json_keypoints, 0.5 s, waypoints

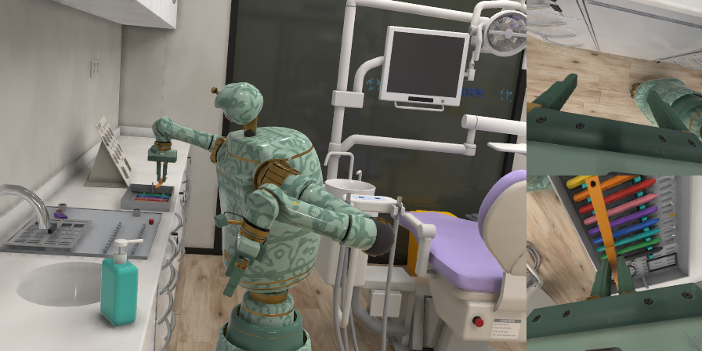R 242 -626 91, -1 0 -100, 93 -38 -1, 11. L 304 444 82, 32 -12 -94, -34 -94 0, 110. Base. Camera 752 1665 600, -38 -91 -19, -93 37 9
{"right": {"points": [242.8, -626.7, 211.1, 227.7, -620.7, 91.2, 256.3, -632.3, 91.0]}, "left": {"points": [266.0, 458.3, 194.4, 282.1, 383.4, 81.5, 326.5, 505.6, 81.6]}, "base": [0.0, 0.0, 0.000]}

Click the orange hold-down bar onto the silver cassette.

{"right": {"points": [242.5, -626.6, 211.3, 232.5, -622.7, 91.3, 251.0, -630.2, 91.2]}, "left": {"points": [265.7, 458.4, 194.5, 281.8, 383.4, 81.6, 326.3, 505.6, 81.7]}, "base": [-15.7, 14.9, 0.098]}
